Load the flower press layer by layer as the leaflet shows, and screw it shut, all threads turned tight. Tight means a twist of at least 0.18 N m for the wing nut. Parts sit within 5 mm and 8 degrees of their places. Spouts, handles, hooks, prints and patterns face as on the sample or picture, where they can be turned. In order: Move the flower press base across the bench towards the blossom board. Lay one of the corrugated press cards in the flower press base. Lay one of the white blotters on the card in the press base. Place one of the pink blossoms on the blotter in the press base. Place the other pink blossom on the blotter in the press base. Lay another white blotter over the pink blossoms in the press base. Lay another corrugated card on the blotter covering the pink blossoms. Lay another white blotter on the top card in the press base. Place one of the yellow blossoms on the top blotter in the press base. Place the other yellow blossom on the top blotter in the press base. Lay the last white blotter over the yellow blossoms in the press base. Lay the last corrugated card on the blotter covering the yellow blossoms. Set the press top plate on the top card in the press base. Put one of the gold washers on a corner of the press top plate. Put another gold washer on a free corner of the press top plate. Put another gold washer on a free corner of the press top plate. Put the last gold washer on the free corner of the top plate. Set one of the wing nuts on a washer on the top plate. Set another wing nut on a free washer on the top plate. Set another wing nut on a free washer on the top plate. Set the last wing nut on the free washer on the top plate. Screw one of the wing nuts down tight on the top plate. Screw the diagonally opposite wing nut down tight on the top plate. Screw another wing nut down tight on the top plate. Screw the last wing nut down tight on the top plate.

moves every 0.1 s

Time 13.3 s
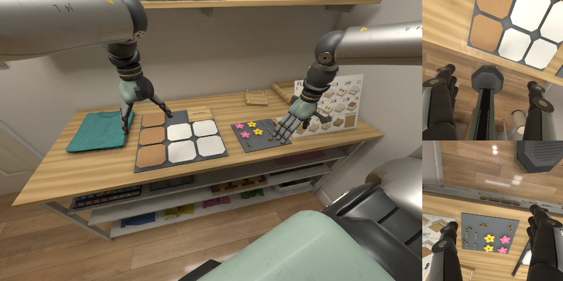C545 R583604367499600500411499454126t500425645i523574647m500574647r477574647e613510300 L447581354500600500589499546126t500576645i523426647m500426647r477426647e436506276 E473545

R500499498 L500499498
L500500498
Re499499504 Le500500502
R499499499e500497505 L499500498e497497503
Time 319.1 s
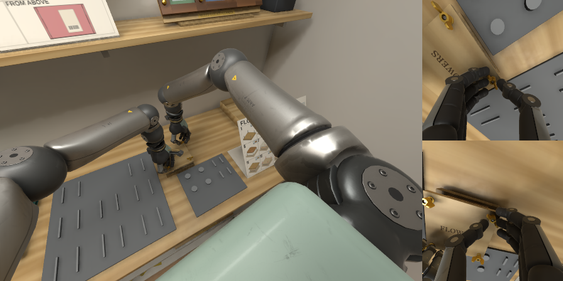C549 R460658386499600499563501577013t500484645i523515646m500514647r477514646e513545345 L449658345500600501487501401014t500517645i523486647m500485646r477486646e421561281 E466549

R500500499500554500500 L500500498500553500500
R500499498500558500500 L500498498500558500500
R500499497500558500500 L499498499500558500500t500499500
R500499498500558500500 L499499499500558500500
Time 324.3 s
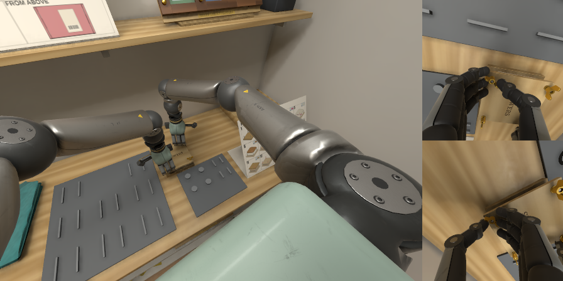C549 R460659386499600499506500400014t500483645i523515646m500515646r477514646e518563346 L448659345500600501442500581014t500517645i523486647m500485647r477486646e426546283 E466549

R500499498500556500500t500501500 L499500498500556500500e502500501
R500499497500556500500 L500499498500557500500t500498499e503501501
R500498498500555500500 L500499498500556500500e500503501
R500497498500534500500 L500498498500534500500e498508500
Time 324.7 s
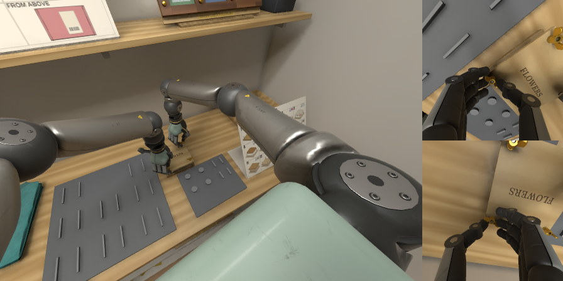C549 R460660386499600499423498437014t500483645i523515646m500515646r477514646e518567346 L448660345501600501533499595014t500516645i523486647m500485647r477486646e426547283 E466549

R500495497500490500500e495488501 L500496498500489500500
R501493497500454500500m500499500e495478502 L499493498500454500500m500502500
R501489498501442500500t500502499 L499490498501443500500m500501500
R501491498501442500500t500501500m500501501 L500491497501442500500t500500501
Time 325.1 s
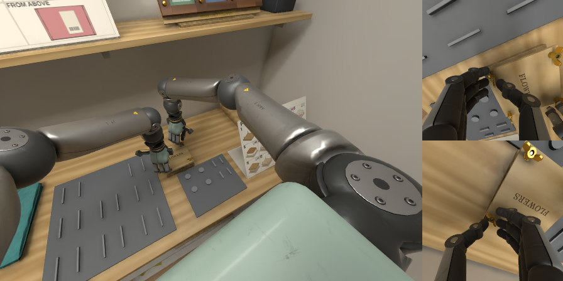C549 R460657386499600499460499408012t500484645i523515646m500514646r477514646e519560347 L448657345501600501486499599012t500515644i523486647m500486647r477486646e422551282 E466549

R501494498500442500500 L500494498500441500500t500501501
R501496498500441500500 L500496499500440499500
R500498499501442500500 L500498498500442499500
R500499498501441500500 L500499498500442500500
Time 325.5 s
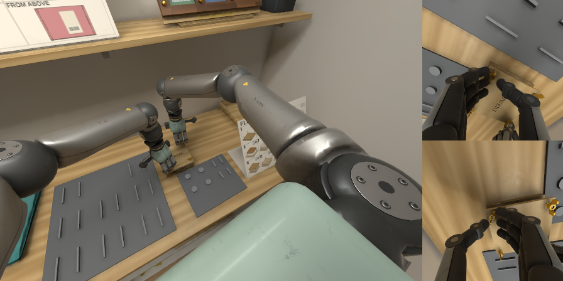C549 R460655386498600499546500411013t500484645i523515646m500515647r477514646e518554347 L448655345501600501414500551012t500516645i523486647m500486647r477486646e419558281 E466549

R501499497500443500500 L501500498500444500500e504509501
R501499498500444500500 L500499498500444500500e504502501
R501499499501445500500 L500498498500444500500e503502501
R501499498501444500500e490486495 L500499498500443500500e503502500
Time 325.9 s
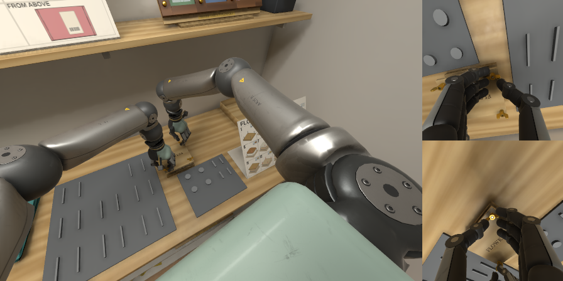C549 R460656386499600499597501477013t500484645i523515646m500515647r477514646e516549346 L448655345500600501405501468012t500516645i523486647m500486647r477486646e420560281 E466549

R500499498500444500500 L500500498500444500500e503501500
R500498499500444500500e493496497 L500499498501444500500e502499501
R501500498500444500500 L500500498501444500500e502500501
R501503499500449500500 L500503499500449499500e504503501
